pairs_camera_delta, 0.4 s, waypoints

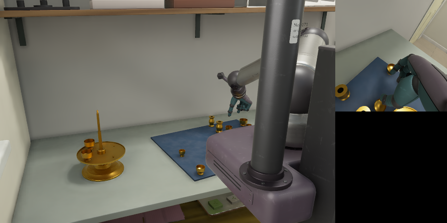R 321 3 1381, -20 81 55, 76 -22 61, 34, tips 15 13 124, 15 80 125, 6 43 74, -10 40 66, -22 39 60. Base. Camera 569, -1 -94 -34

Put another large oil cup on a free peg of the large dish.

position x=+55 y=+9 z=+51 rotation rx=+1.0 ry=+3.1 rz=+1.8 grip=-1 thumb thumb_x=+0 thumb_y=-1 thumb_z=+0 index index_x=+0 index_y=+0 index_z=+0 middle middle_x=+0 middle_y=+0 middle_z=+0 ring ring_x=+0 ring_y=+0 ring_z=+0 little little_x=+0 little_y=+0 little_z=+0 | base forward=+0 left=+0 turn_left=+0.0
